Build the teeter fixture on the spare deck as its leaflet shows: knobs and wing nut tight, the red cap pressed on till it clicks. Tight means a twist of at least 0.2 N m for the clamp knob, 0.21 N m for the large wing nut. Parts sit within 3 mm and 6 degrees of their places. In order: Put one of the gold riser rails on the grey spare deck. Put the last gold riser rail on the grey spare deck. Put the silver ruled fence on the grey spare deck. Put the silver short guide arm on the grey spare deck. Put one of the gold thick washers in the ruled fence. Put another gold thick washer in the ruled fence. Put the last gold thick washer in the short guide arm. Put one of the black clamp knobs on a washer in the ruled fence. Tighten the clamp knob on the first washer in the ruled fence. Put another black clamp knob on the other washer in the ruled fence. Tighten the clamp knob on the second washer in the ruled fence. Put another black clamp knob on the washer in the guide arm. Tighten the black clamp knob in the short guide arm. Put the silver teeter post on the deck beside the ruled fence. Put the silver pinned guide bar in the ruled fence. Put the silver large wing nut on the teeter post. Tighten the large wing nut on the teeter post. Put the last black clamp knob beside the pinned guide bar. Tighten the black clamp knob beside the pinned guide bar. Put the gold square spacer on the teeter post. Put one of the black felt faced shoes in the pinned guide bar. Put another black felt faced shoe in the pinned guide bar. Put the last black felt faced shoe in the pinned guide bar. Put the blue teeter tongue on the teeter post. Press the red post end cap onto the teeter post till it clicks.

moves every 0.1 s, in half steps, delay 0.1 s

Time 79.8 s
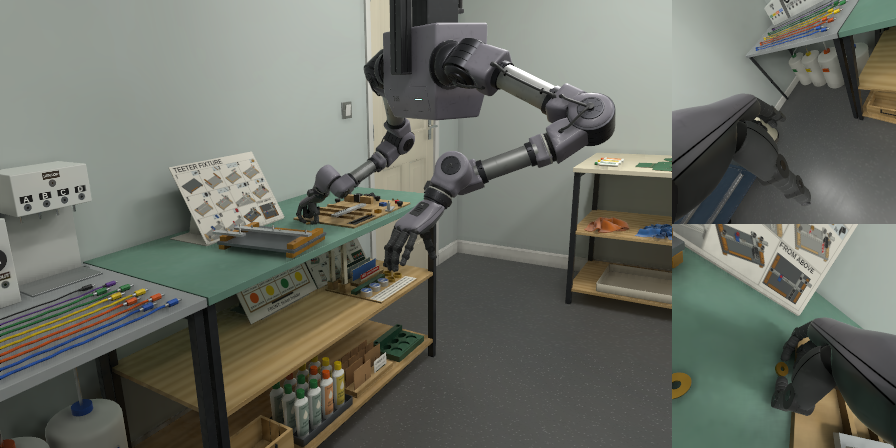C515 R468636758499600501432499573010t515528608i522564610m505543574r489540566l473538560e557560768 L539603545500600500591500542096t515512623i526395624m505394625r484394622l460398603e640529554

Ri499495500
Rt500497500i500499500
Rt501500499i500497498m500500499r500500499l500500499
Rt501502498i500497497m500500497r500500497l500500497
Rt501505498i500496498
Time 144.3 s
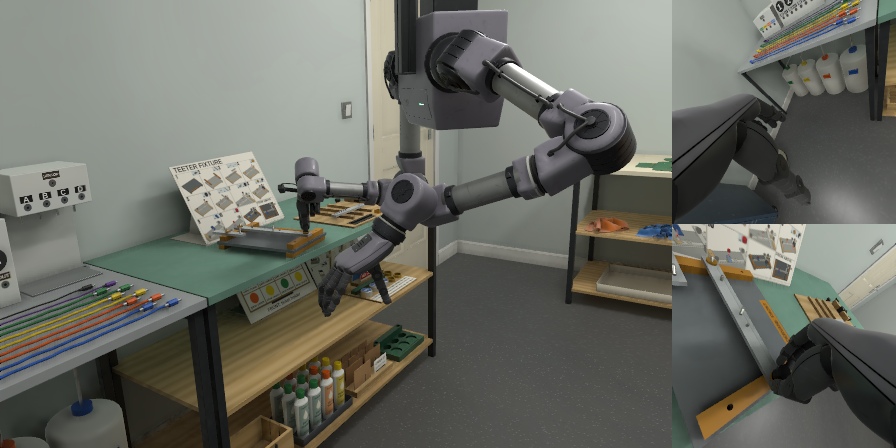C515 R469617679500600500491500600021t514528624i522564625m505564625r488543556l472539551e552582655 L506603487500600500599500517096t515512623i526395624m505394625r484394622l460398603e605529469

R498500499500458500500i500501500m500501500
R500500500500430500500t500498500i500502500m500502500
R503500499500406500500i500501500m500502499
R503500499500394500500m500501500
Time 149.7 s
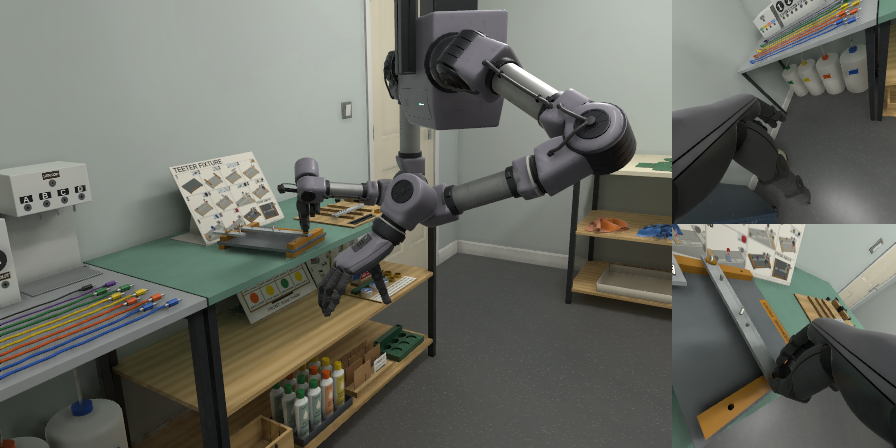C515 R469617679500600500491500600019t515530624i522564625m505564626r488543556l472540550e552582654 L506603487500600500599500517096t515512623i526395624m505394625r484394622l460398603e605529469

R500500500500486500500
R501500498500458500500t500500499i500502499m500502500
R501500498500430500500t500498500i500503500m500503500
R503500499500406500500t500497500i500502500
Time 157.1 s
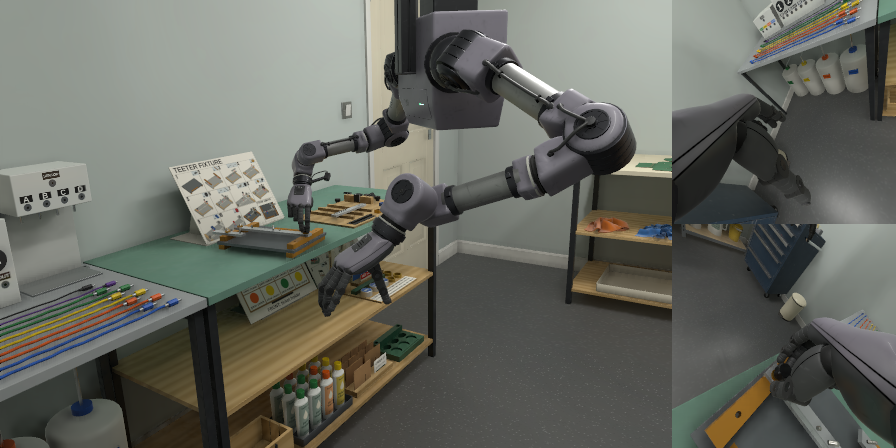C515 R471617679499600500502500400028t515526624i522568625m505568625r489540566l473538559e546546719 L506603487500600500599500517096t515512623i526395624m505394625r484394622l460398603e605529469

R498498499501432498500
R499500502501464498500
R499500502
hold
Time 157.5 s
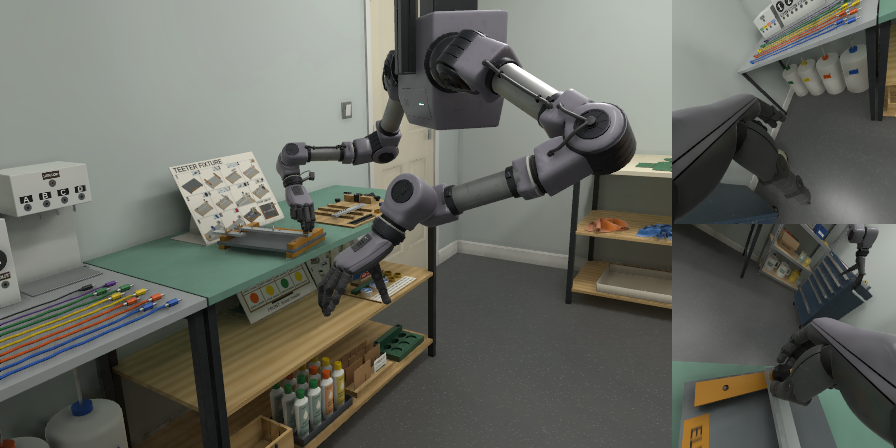C515 R470617679499600499542500409028t515526624i522568625m505568625r489540566l473538559e536558708 L506603486500600500599500517096t515512623i526395624m505394625r484394622l460398603e605529469

hold
R500500500501502498500t500502500i500499500m500498500
Rt500504500i500496500m500495500
R500500500500504500500t500504500
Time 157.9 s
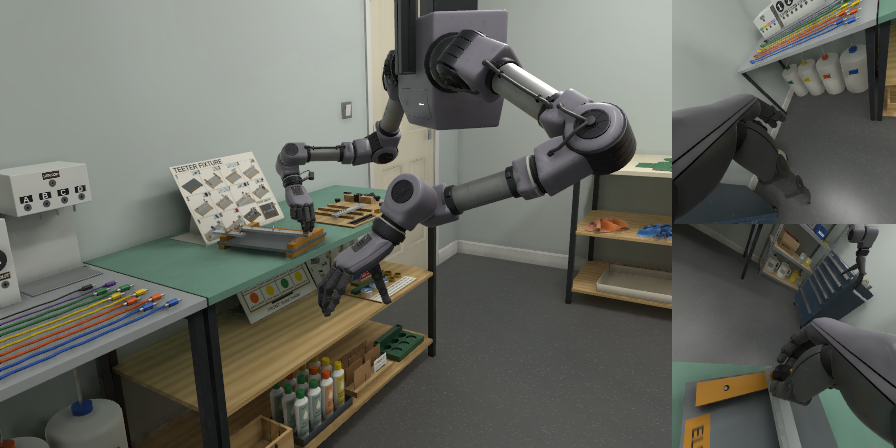C515 R470617679500600500541500409026t515526624i522568625m505567625r489540566l473538559e536559707 L506603487500600500599500517096t515512623i526395624m505394625r484394622l460398603e605529469

R500500500500512500500t500504500i500496500m500495500
R503500499500538500500t500501500i500501500m500499500
R501500498500566500500t501506499i500499500m500498499
R503502499500588500500t501512497i500497499m500496498r500500497l500500497
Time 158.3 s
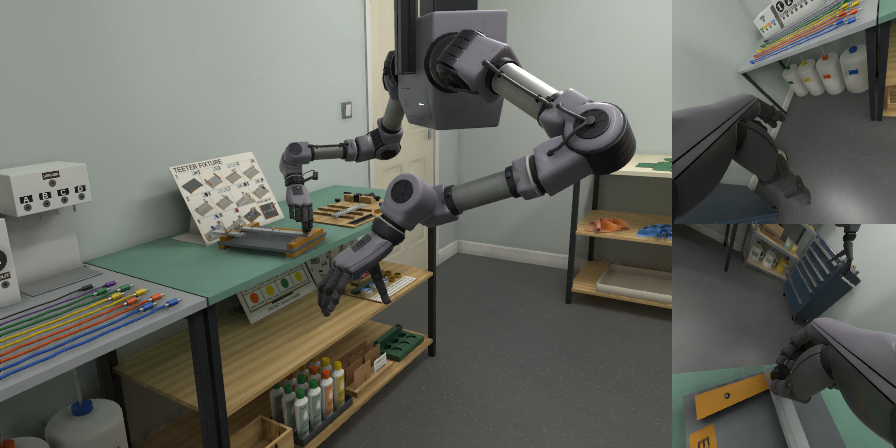C515 R470617679500600500523500403021t515528625i522565625m505564626r489540566l473538559e538556711 L506603486500600500599500517096t515512623i526395624m505394625r484394622l460398603e605529469

R501502498501604503500t501514496i500494498m500494497
R501500498499604502500m500493497r500500497
R501500498499598502500t501512497i500494499m500491497r500500497l500500498
R499500497499592502500l500500498
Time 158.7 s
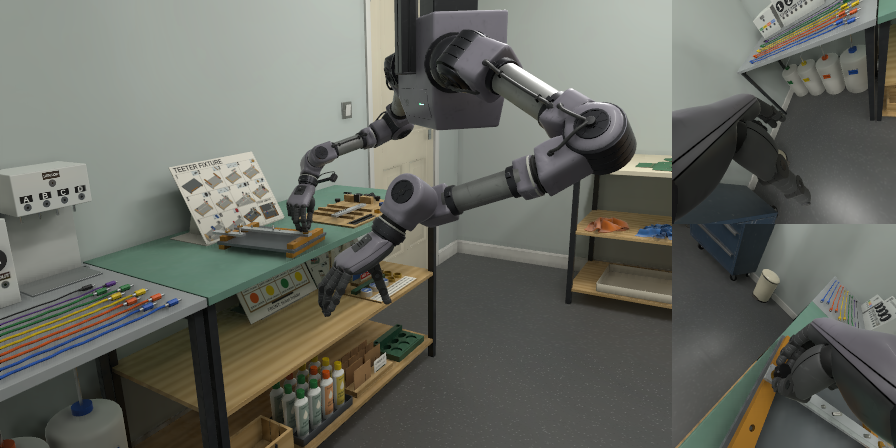C515 R470617679501600501452502412017t515531624i522564624m505565625r489540563l473538556e550541723 L506603487500600500599500517096t515512623i526395624m505394625r484394622l460398603e605529469

R500498496498594504500r500500497l500500498
R499500497498594504500r500501497l500501498
R499500497501600503500
R497500497502610501500i500496499r500501498l500501498
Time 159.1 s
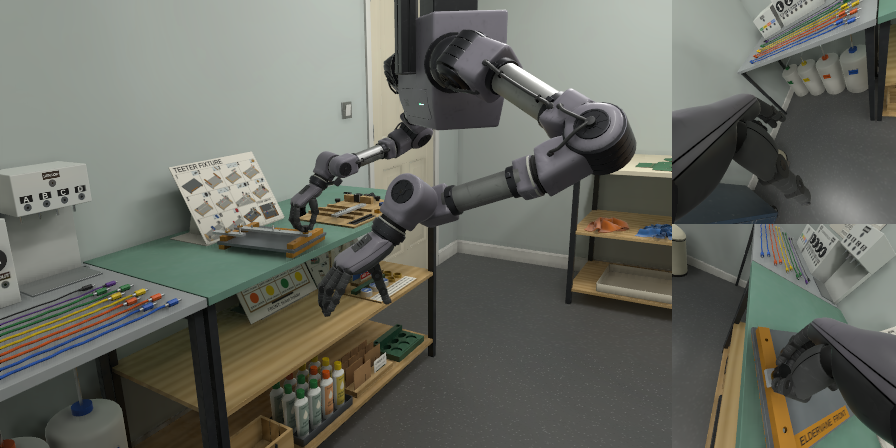C515 R470617679501600500407501464017t515531624i522563625m505564625r489540559l473539554e565548716 L506603487500600500599500517096t515512623i526395624m505394625r484394622l460398603e605529469

R496500498502614501500
R497500501502612501500t502511497m500492497r500501498l500501498
R497500501502612501500i500497499
R497500501503614499500r500501499
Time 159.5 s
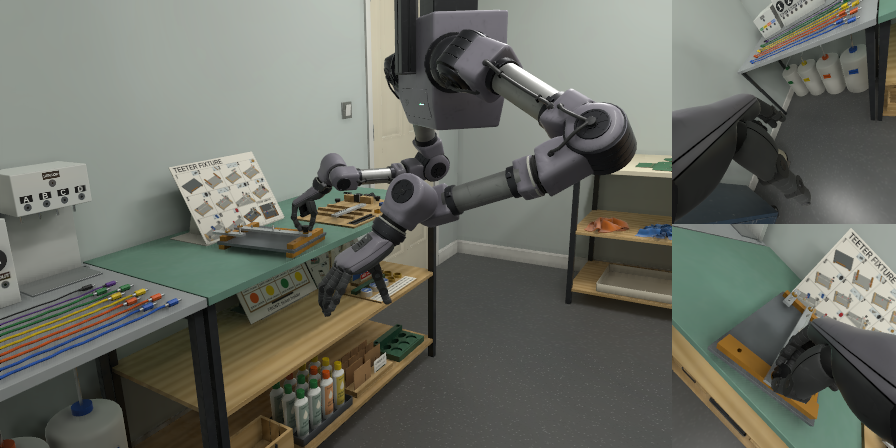C515 R470617679500600499410501544017t515530624i522563625m505563625r488542557l472540552e573571685 L506603486500600500599500517096t515512623i526395624m505394625r484394622l460398603e605529469

R497500501503616499500t501511497m500493498r500501499
R497500501503608499500
R498500499503588499500
R500500500503568497500
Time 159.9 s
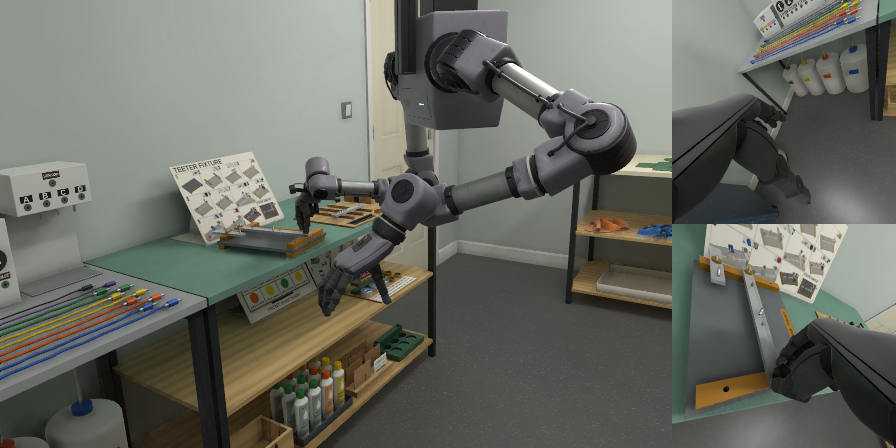C515 R469617679499600499469501595018t515530624i522563625m505563626r488543556l472540551e560581659 L506603486500600500599500517096t515512623i526395624m505394625r484394622l460398603e605529469

R500500500501536498500
Rt501510497i500498499m500494497
Rt501506498i500499499m500495497
R500500500501500498500m500495498
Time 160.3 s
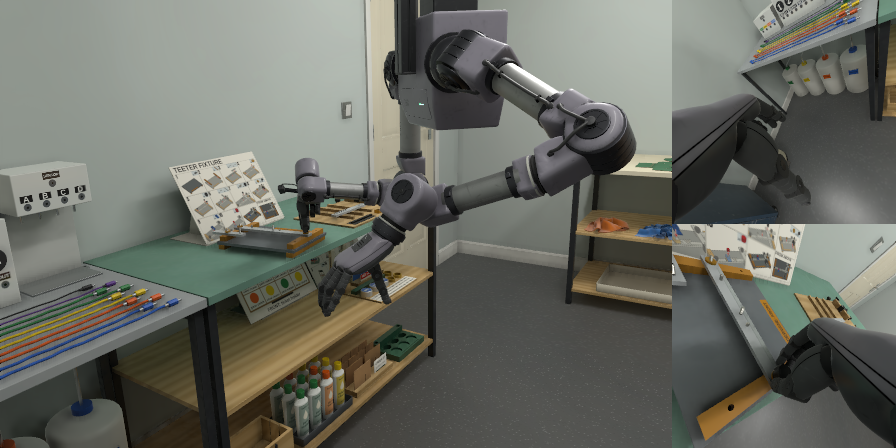C515 R469617679500600500491500600018t515530624i522563625m505564626r488543555l472540551e553582655 L506603487500600500599500517096t515512623i526395624m505394625r484394622l460398603e605529469

Rt501504499i500499500m500496499
Rt500501500m500499500
R500498500500498500500t500500501i500500501m500500501
R500500500500496500500t500499500i500501500m500501500
R500500500500486500500
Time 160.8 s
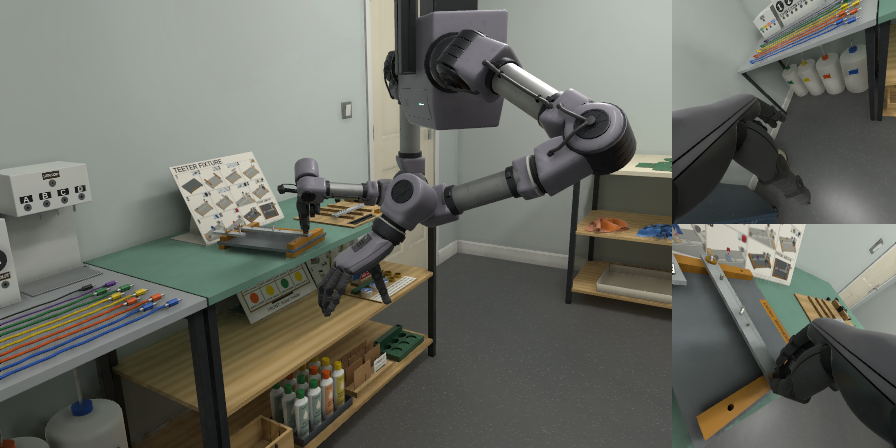C515 R469617679500600500491500600020t515529624i522563625m505564626r488543555l472540551e552582655 L506603487500600500599500517096t515512623i526395624m505394625r484394622l460398603e605529469

R501500498500458500500t500499499i500502499m500501499
R501500498500428500500t500497500i500503500m500503500
R503500499500406500500i500502500m500503500
R502500501499392502500r500500501
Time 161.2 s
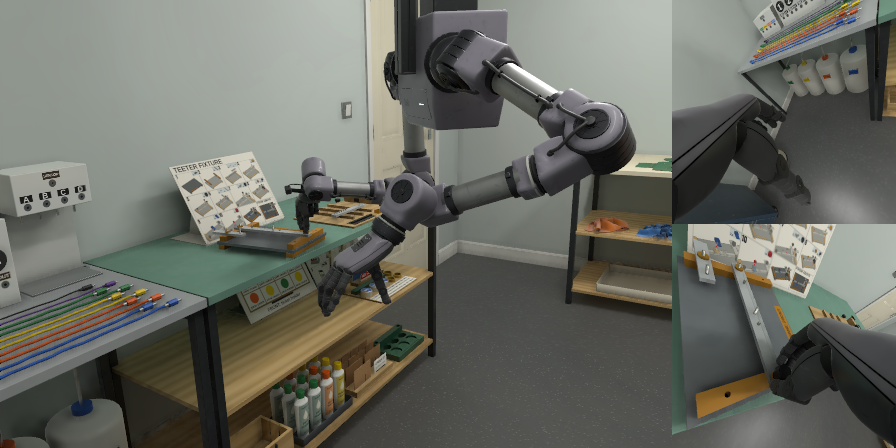C515 R469617679501600500463500593023t515527624i522565625m505566625r488543555l472540551e559581658 L506603486500600500599500517096t515512623i526395624m505394625r484394622l460398603e605529469

R502500501499390502500i500501500r500499504l500499503
R503498499499390502500r500499505l500499504
R503498499497390501500i500502501r500499505l500499504
R504498500497388501500r500499505l500499505
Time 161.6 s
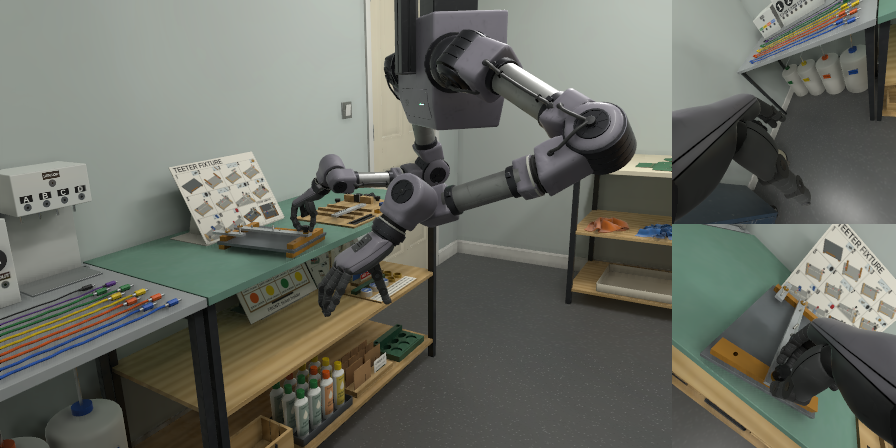C515 R469618679501600501407500536027t515525624i522567625m505568626r488542559l473539554e573572682 L506603487500600500599500517096t515512623i526395624m505394625r484394622l460398603e605529469

R504498502497388501500r500499505
R502500501498392499500r500499504l500499503
R500500500498398499500
R499498502496404498500
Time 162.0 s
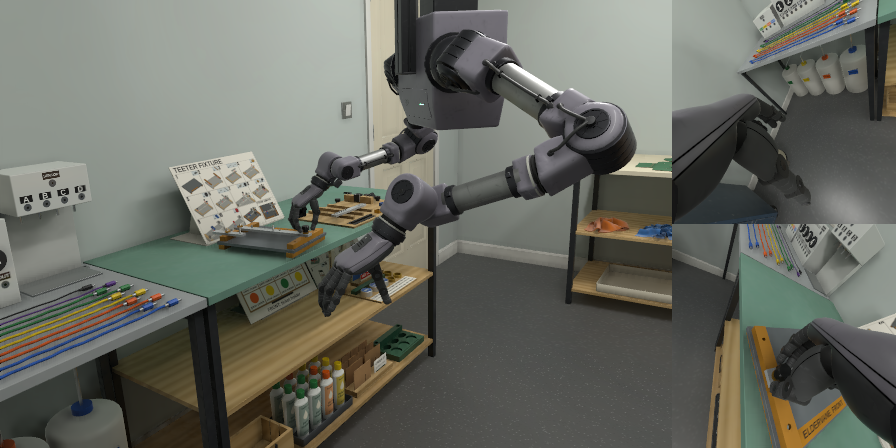C515 R470618679500600502410501456028t515525624i522569626m505568626r489541565l473538558e566549715 L506603487500600500599500517096t515512623i526395624m505394625r484394622l460398603e605529469

R500498504498408499500l500500501
R498498504498408499500
R500498500498404499500
R501498498496394498500
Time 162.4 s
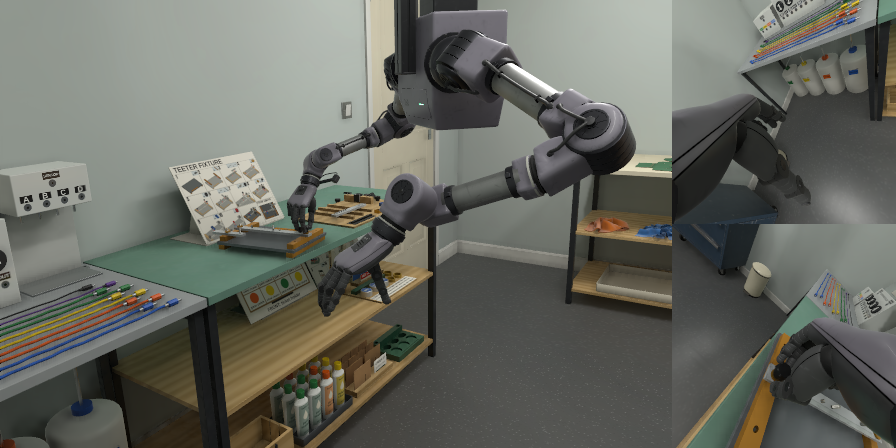C515 R470618679499600502459501409028t515525624i522568626m505568626r489540566l473538560e551541723 L506603487500600500599500517096t515512623i526395624m505394625r484394622l460398603e605529469

R500496500499396497500
R498498499499412497500
R500500500499438497500
R500498500501472498500
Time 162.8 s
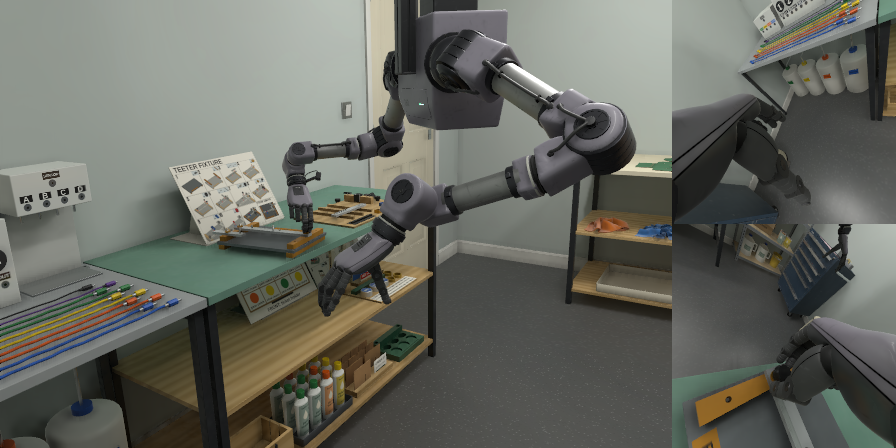C515 R470617679499600500530500405028t515525624i522568626m505568626r489540566l473538560e539556711 L506603486500600500599500517096t515512623i526395624m505394625r484394622l460398603e605529469

hold
R499500502501498498500
hold
hold
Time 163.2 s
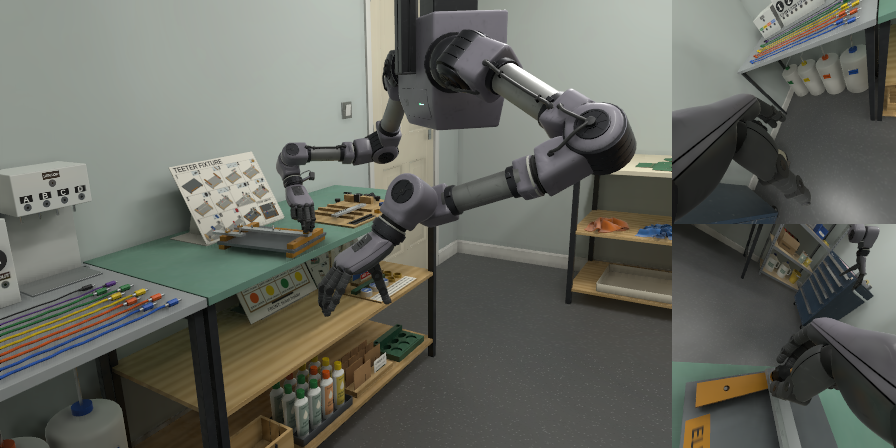C515 R470617679499600500542500409028t515525624i522568626m505568626r489540566l473538560e536559707 L506603487500600500599500517096t515512623i526395624m505394625r484394622l460398603e605529469

R502500501500502500500t500504500i500495500m500496500
R502500501500504500500t500505500i499494500m500494500
R500500500500506500500t500505500i499493500
R500500500500512500500t500500499i499494500m500494500
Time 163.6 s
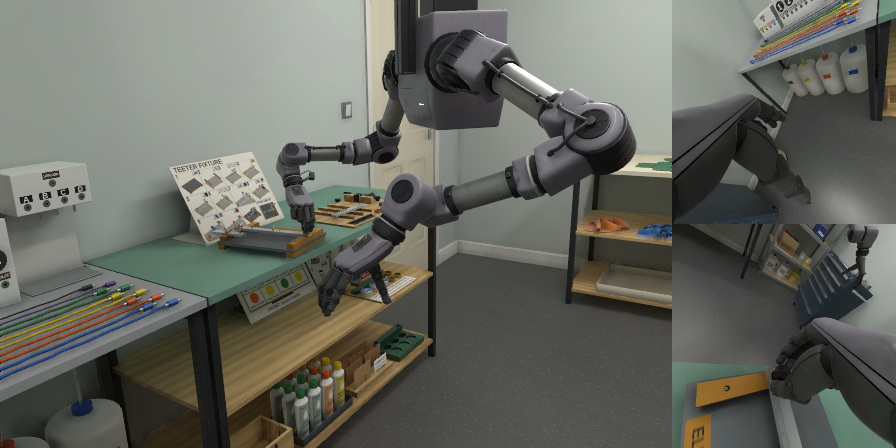C515 R470617679499600500541500409022t515527625i522565626m505565626r489540566l473538560e536558708 L506603487500600500599500517096t515512623i526395624m505394625r484394622l460398603e605529469

R501500498500536500500t501506498i500497498m500497498
R501500498500564500500t501516495i499493497m500494496r500500498l500500498
R500500500500590500500t503525492i499490496m500491495r500500497
R500500500500604500500t503524492m500489495l500500497
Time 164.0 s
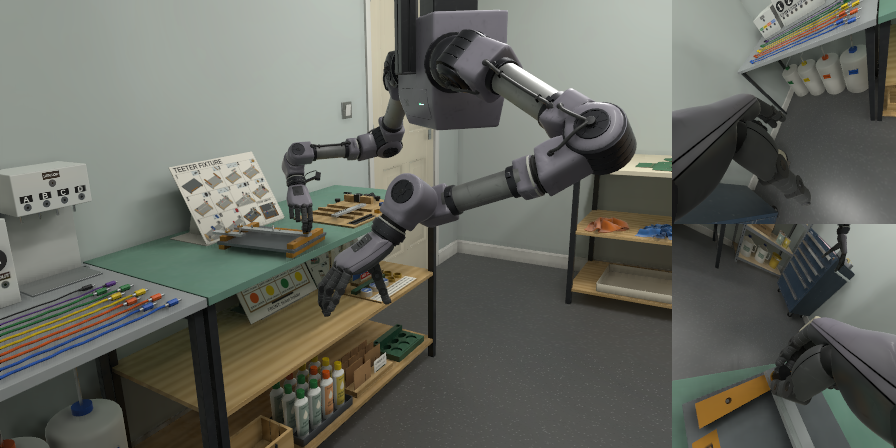C515 R471617679500600500516500401018t515529624i522561625m505563625r489540565l473538559e541553714 L506603486500600500599500517096t515512623i526395624m505394625r484394622l460398603e605529469

R498500499500604500500i499489496r500500497
R498500499499596502500m500488495r500500497l500500498
R499500497498594504500t502521493l500500498
R499500497500592504500r500500497l500500498
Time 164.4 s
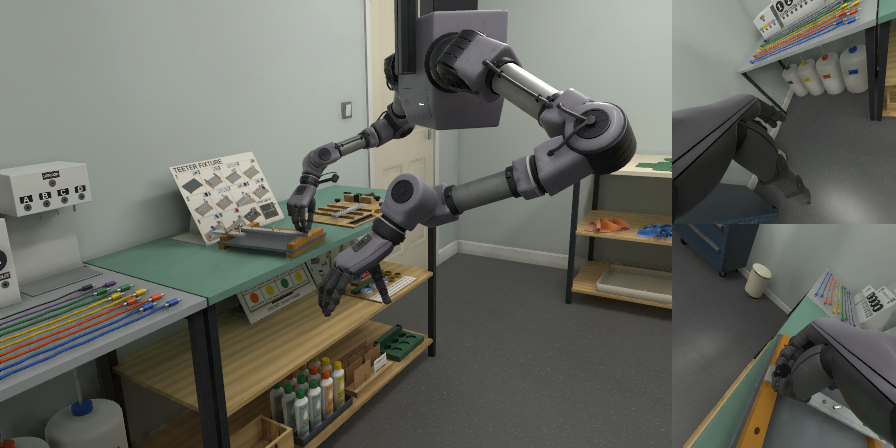C515 R470618679501600501444501417016t515531624i522562625m505563625r489540561l473538556e553539724 L506603486500600500599500517096t515512623i526395624m505394625r484394622l460398603e605529469

R499500497501596503500
R496500498502604501500r500501497l500501498
R496500500502610501500
R497500501502612501500
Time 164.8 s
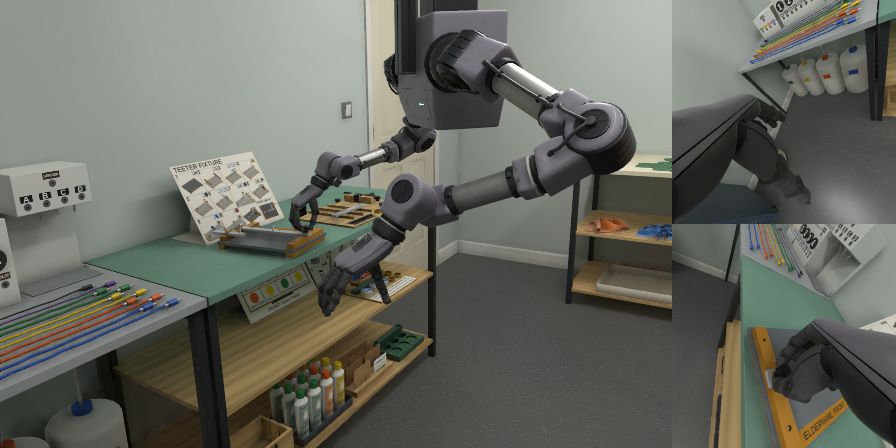C515 R470618678501600500404501473016t514531624i522561625m505563625r488541558l473538554e569554710 L506603487500600500599500517096t515512623i526395624m505394625r484394622l460398603e605529469

R497500501502614501500i499490497r500501499l500501498
R497500503502614501500
R498500504503612499500
R499500502503612497500
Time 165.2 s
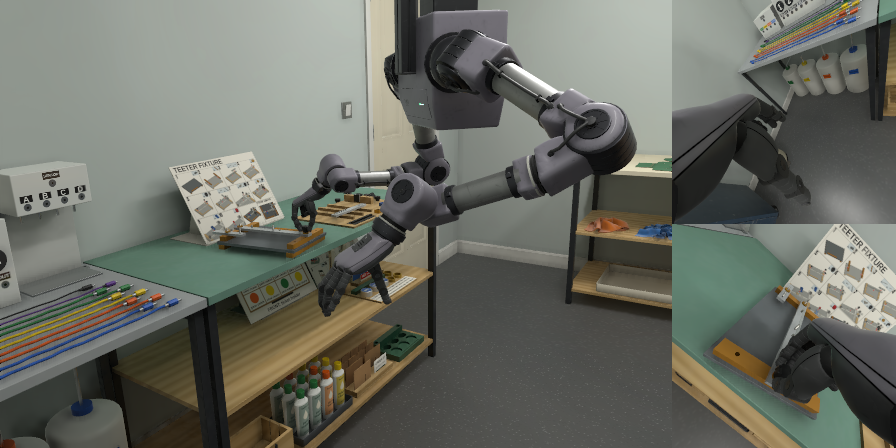C515 R469618678500600499416501554016t514531624i522561625m505563625r488542556l472539552e572575676 L506603486500600500599500517096t515512623i526395624m505394625r484394622l460398603e605529469

R499500502503606497500
R501500503503592499500
R502500501503566499500
R502500501501536498500r500501499l500501499
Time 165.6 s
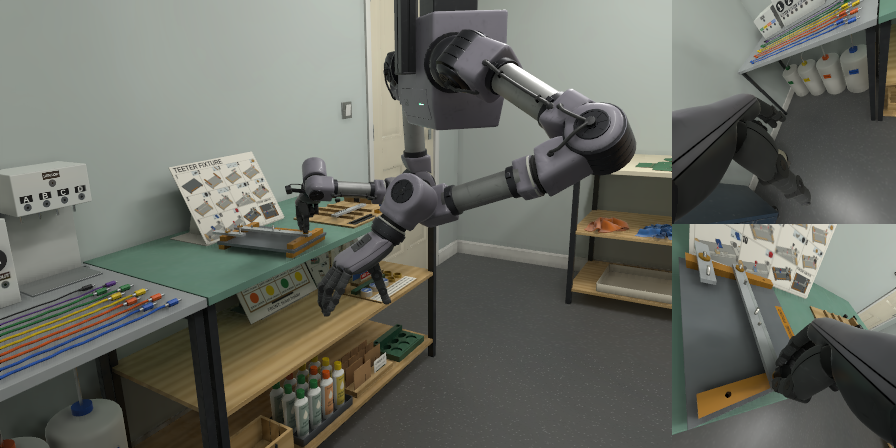C515 R469618679499600499476500597016t514531624i522561625m505563625r488542556l472539552e557582656 L506603486500600500599500517096t515512623i526395624m505394625r484394622l460398603e605529469

Rt502515496i499493498m500491497
Rt503516494i499492497m500490496
Rt503519494i499491497m500489496
Rt502513496i500494498m500493497
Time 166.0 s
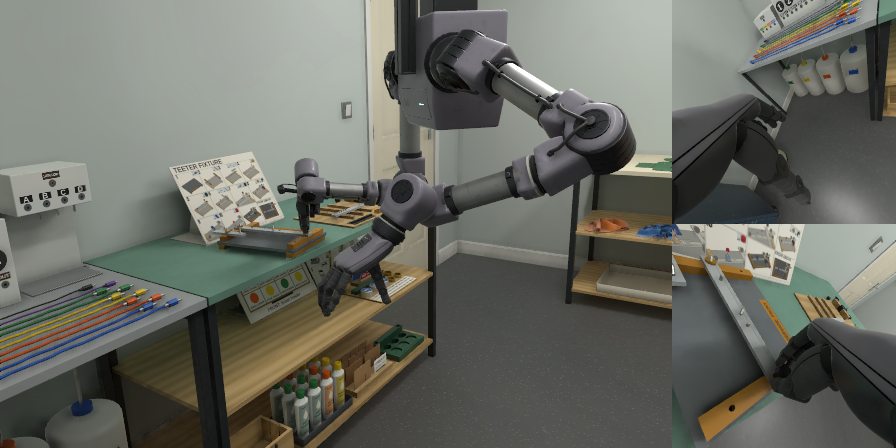C515 R469618679500600500492500600016t515531624i522561625m505563625r488543555l472540551e552582655 L506603487500600500599500517096t515512623i526395624m505394625r484394622l460398603e605529469

R503500499501498498500t500503500i500499500m500498500
R503500499501496498500t499500500i500501500m500501500
R502500501500496500500t499499500m500501500
R502500501500486500500i500501500
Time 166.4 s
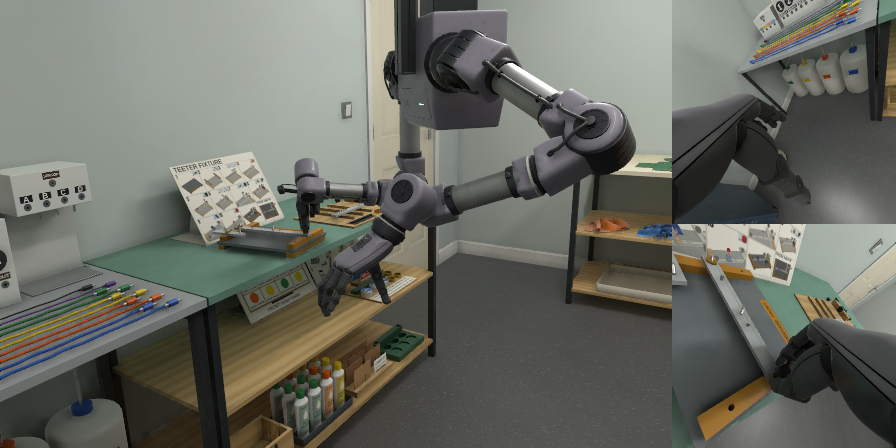C515 R469617679500600500491500600019t515529624i522562625m505564626r488543555l472540551e552582654 L506603487500600500599500517096t515512623i526395624m505394625r484394622l460398603e605529469

R501500498500458500500t500499500i500501500m500501500
R503500499500432500500t500497500i500504500m500504500
R503502499500410500500t500496500m500505500
R503500499500394500500i500503500m500503500
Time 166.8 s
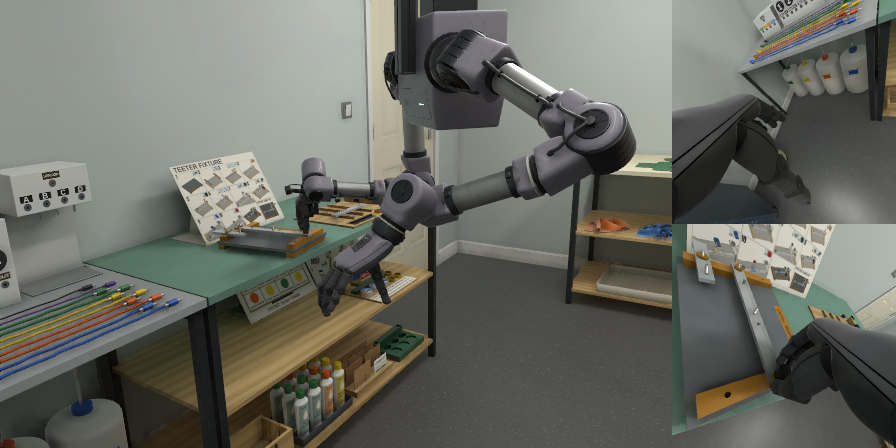C515 R469618679500600500464500593023t515528624i522565626m505566626r488543555l472540551e559581658 L506603486500600500599500517096t515512623i526395624m505394625r484394622l460398603e605529469

R503498499499388502500t500499500i500502500r500499503l500499502
R503498499497390501500m500499500r500499505l500499504
R501498498497390501500r500499505l500499504
R501498498497390501500r500499505l500499505
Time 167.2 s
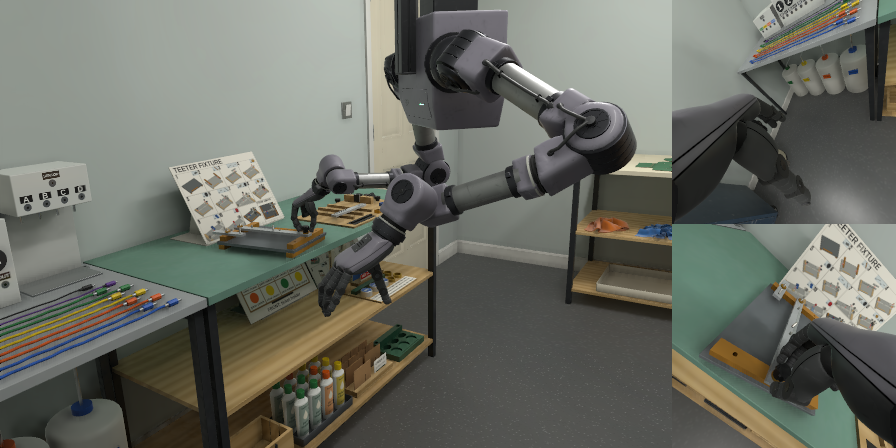C515 R470618679501600501408500540028t515525624i522568625m505569626r488542558l472540552e573573680 L506603487500600500599500517096t515512623i526395624m505394625r484394622l460398603e605529469

R503498499497390501500r500499505l500499504
R502498501497396501500r500499504l500499504
R501498503497414501500r500499503
R500498500497436501500r500499502l500499502
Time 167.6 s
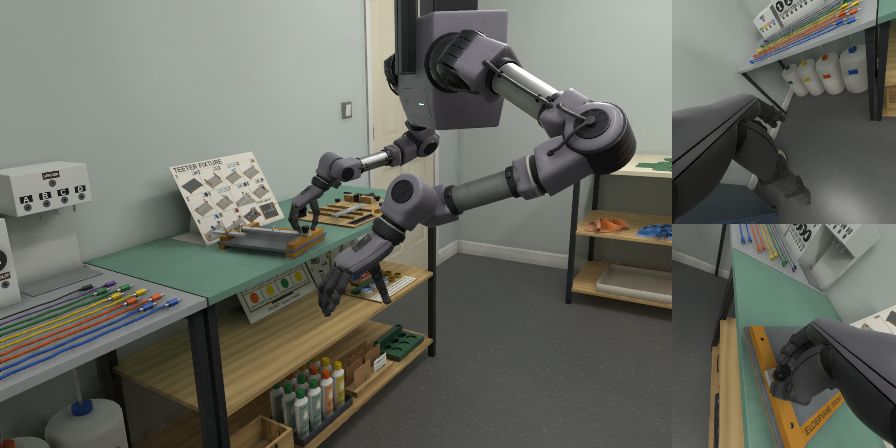C515 R470618678500600502408501462028t515525624i522568625m505568626r489541564l473538558e568552713 L506603487500600500599500517096t515512623i526395624m505394625r484394622l460398603e605529469

R500498500498466499500
hold
hold
hold
